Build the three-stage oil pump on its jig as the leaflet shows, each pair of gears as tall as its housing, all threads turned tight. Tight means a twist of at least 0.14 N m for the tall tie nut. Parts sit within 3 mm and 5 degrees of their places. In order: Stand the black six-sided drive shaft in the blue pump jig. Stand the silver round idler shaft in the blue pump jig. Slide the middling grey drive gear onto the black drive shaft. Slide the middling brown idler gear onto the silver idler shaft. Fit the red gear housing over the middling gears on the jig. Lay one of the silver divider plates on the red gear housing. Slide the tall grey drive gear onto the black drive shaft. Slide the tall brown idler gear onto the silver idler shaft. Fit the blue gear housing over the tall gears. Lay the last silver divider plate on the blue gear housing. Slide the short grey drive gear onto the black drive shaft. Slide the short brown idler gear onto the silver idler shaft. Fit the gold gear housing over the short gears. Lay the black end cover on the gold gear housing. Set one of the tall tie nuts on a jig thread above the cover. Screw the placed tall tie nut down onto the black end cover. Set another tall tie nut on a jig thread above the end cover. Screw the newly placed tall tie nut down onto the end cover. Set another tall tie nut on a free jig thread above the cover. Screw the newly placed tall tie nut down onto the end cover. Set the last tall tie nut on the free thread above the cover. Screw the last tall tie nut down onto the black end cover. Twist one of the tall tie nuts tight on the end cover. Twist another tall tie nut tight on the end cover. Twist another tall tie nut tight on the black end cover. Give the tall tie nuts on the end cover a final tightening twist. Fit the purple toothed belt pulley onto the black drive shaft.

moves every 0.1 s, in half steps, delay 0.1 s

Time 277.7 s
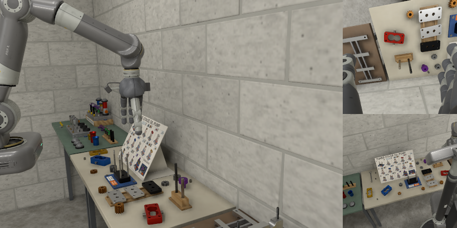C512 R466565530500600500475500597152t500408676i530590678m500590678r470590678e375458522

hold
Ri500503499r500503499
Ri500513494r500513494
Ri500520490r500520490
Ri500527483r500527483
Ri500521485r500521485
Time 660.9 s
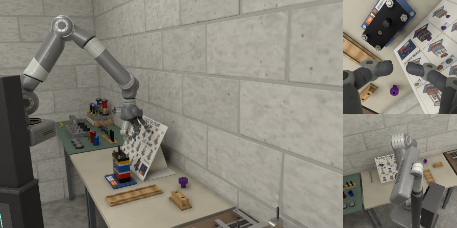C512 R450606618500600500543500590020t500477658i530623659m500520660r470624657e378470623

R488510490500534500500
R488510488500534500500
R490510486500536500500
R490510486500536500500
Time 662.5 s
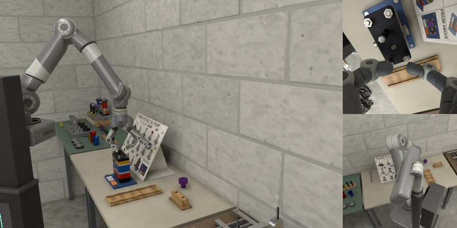C512 R440615607500600500600500500020t500477658i530623659m500520660r470624657e379473631

R490510486500534500500
R490510488500534500500
R490512490500534500500
R490514490500530500500
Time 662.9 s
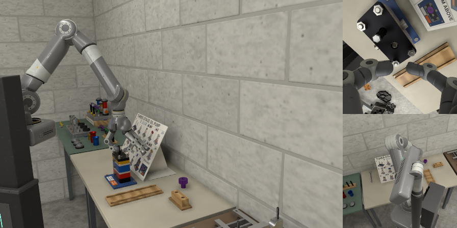C512 R438617604500600500596500473020t500477658i530622659m500520660r470624657e380474633

R492518492500522500500
R496522494500516500500
R498524496
R498522498500502500500
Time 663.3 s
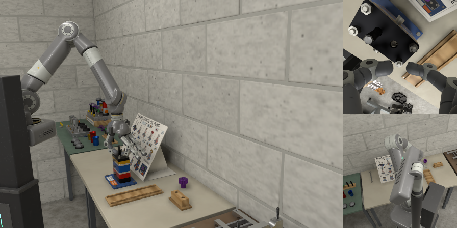C512 R436622602500600500589500455020t500477658i530622659m500520660r470624657e382476635

R498512500
hold
R500500500
hold
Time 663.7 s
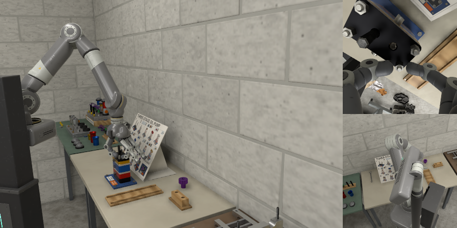C512 R436625602500600500589500454020t500477658i530622659m500520660r470624657e384478635

hold
Ri500502498m500499500
Rt500505500m500495500
hold
Rm500495500
Rt500501500m500495500
Rt500498500m500495500
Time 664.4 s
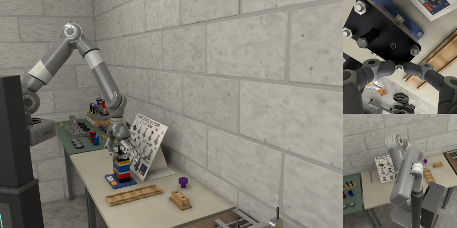C512 R436625602500600500589500454012t500481658i530621660m500516660r470624657e384478635

Rt500502498m500496497r500499501
Rt500508495i500499500m500488492r500495505
Rt500513493i500496503m500482488r500493506
R500498500500510500500t500513493i500493505m500480488r500493506
R502498500500524500500t500513493i500494504r500492506
